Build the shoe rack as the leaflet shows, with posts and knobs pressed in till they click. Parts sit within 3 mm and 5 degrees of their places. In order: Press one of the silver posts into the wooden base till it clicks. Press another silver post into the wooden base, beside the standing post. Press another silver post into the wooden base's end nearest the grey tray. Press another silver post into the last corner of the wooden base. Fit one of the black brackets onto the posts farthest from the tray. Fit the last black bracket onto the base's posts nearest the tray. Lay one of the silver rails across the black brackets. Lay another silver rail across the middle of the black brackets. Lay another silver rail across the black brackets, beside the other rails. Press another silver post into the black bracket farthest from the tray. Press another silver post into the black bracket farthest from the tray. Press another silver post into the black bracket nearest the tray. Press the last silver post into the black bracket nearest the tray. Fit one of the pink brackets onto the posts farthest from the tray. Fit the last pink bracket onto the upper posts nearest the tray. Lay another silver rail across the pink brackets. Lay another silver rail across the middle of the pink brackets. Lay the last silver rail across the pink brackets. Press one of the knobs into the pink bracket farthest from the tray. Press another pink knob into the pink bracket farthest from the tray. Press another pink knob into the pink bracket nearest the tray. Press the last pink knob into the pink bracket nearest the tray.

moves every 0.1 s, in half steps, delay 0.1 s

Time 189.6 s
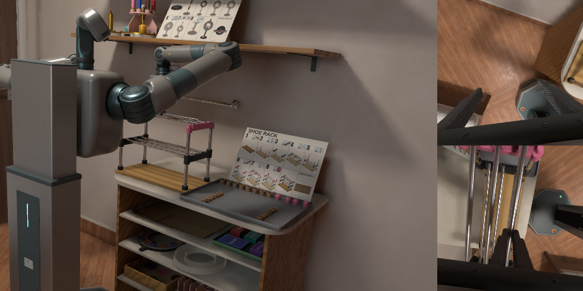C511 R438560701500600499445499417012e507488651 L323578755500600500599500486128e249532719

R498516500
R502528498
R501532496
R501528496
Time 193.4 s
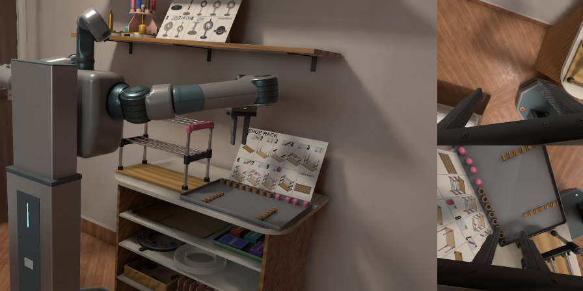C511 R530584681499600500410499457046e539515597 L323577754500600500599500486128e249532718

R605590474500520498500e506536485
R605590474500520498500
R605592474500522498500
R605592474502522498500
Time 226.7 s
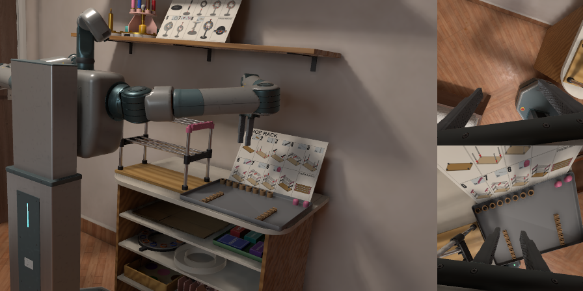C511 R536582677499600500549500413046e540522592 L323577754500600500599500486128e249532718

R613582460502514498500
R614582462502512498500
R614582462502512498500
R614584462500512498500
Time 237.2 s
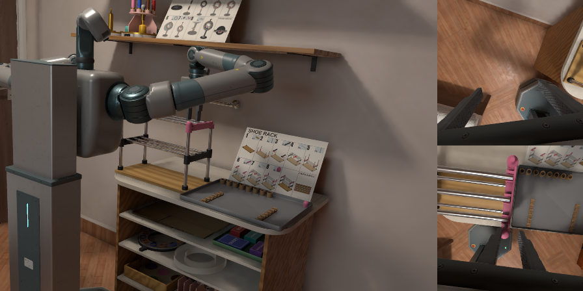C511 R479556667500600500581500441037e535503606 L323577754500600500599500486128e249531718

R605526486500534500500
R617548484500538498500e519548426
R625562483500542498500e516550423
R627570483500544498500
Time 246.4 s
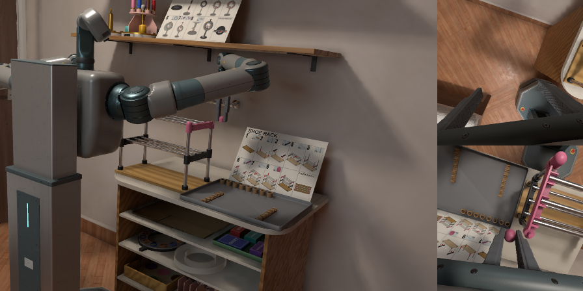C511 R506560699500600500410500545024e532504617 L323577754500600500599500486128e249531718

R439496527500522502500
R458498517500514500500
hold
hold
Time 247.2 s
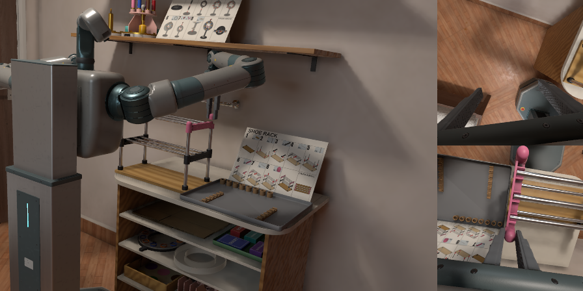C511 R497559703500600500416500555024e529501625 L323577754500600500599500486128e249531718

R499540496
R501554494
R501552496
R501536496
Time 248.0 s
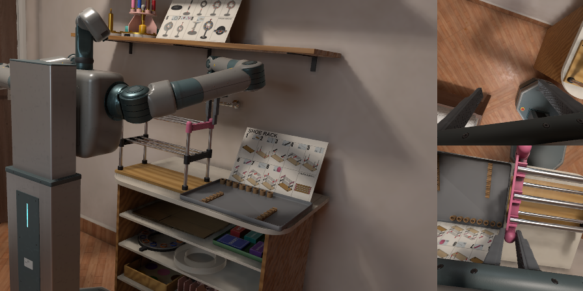C511 R496565703501600501416500555024e530504625 L323578754500600500599500486128e249531718

R501486496
R499484496
hold
hold
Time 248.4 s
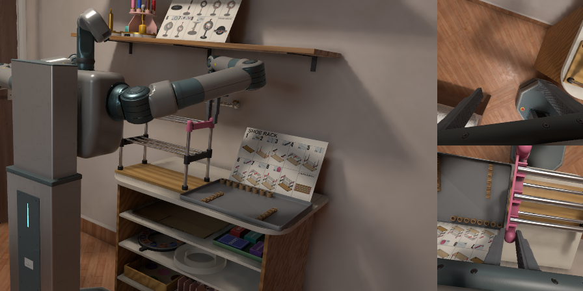C511 R497564703500600500416500555024e529503624 L323577754500600500599500486128e249532718

hold
hold
hold
R500506498
R499514496500500500513
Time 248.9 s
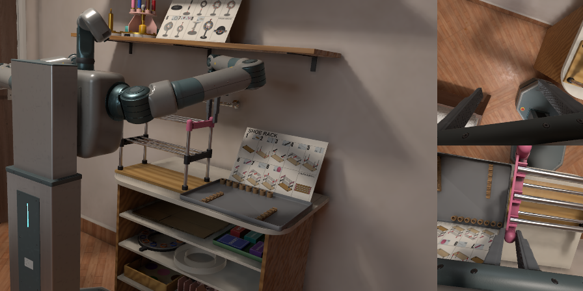C511 R497564703500600500416500555024e529503624 L323577754500600500599500486128e249532718

R499516496
hold
hold
R504500501
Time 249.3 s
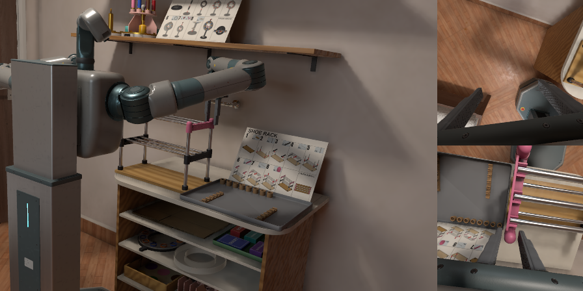C511 R497566703500600500416500555037e530504625 L323577754500600500599500486128e249532718

R517494522
R533486542500500500533
R551484541
R566486524
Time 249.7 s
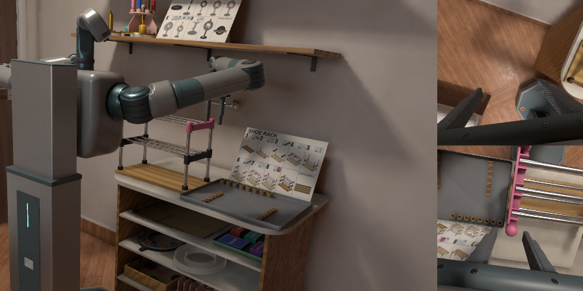C511 R500565707500600500416500555070e529504627 L323577754500600500599500486128e249532718

R585490487
R600492454
R609496433
R612498426e530514420
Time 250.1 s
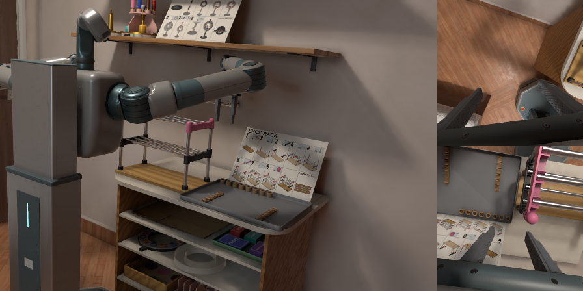C511 R514563706500600500416500555070e530505624 L323577754500600500599500486128e249532718

R612498426e525510425
R606498429
R588500438
R567500451
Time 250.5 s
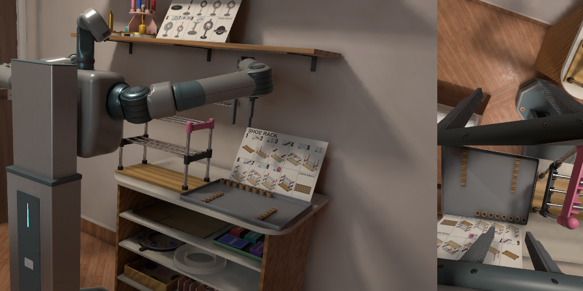C511 R532563694500600500416500555070e535507611 L323577754500600500599500486128e249531718

R540500470
R520498485
R505498495500500500500
hold
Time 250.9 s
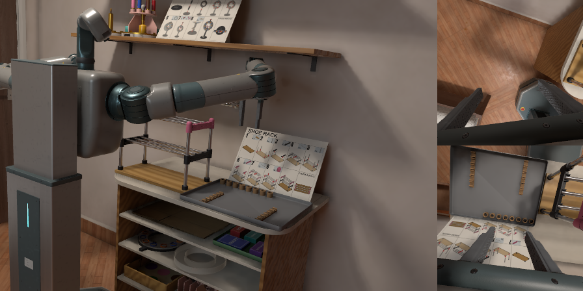C511 R539563689500600500416500555070e537509605 L323577754500600500599500486128e249531718

hold
hold
hold
hold
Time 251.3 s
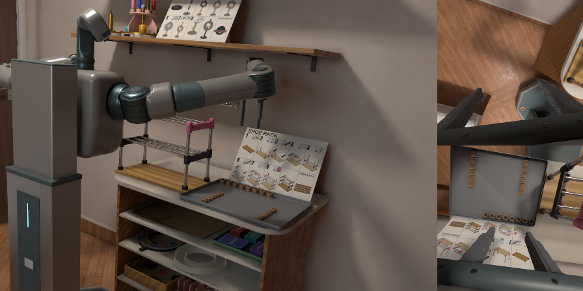C511 R539563689500600500416500555070e537509605 L323577754500600500599500486128e249531718

hold
hold
hold
hold
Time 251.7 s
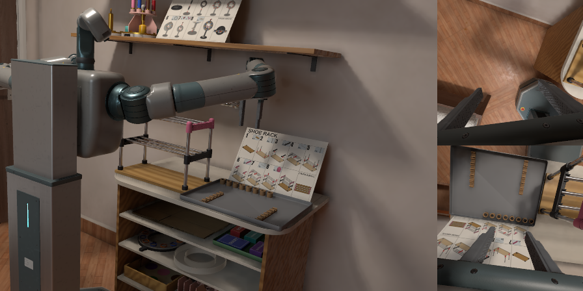C511 R539563689500600500416500555070e537509605 L323577754500600500599500486128e249531718

done
